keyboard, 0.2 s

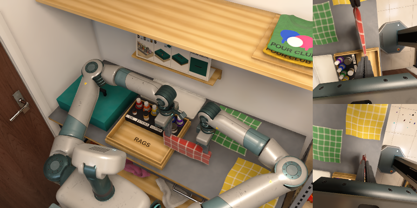R 136 1208 735, 0 100 0, -51 0 -86, 4. L -27 1207 831, 0 100 0, -51 0 -86, 2. Base. Camera 1404, -5 77 64, 100 7 0

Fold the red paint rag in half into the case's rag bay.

R> a31 w9 L> a30 w9
